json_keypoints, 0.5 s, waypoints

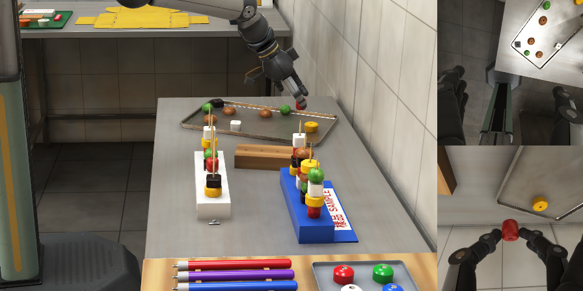R 670 -427 125, 55 -3 -84, 5 100 0, 23, tips 0 -21 145, 23 106 126, 0 20 147, -23 33 146. L 483 -55 404, 0 0 -100, 0 -100 0, 126, tips 0 76 145, 23 -74 147, 0 -74 147, -23 -74 147. Base. Camera 111 -2166 717, 18 91 -37, 98 -19 0
{"right": {"points": [604.5, -422.9, 225.1, 669.1, -448.4, 124.9, 671.4, -405.0, 124.7], "thumb": [0.0, -21.0, 145.4], "index": [23.0, 105.8, 126.1], "middle": [0.0, 20.1, 146.9], "ring": [-23.0, 32.6, 146.5]}, "left": {"points": [483.2, -54.8, 524.3, 482.8, -127.6, 404.2, 482.8, 18.5, 404.5], "thumb": [0.0, 75.7, 144.9], "index": [23.0, -74.0, 146.6], "middle": [0.0, -74.0, 146.6], "ring": [-23.0, -74.0, 146.6]}, "base": [0.0, 0.0, 0.000]}

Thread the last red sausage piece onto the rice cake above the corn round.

{"right": {"points": [527.2, -509.4, 255.7, 591.4, -527.7, 154.9, 592.9, -498.9, 154.7], "thumb": [0.0, -19.9, 143.9], "index": [23.0, 105.9, 126.0], "middle": [0.0, 17.6, 146.2], "ring": [-23.0, 33.2, 147.0]}, "left": {"points": [483.0, -55.0, 524.4, 482.8, -128.0, 404.4, 482.8, 18.1, 404.5]}, "base": [-0.1, -0.6, 0.000]}
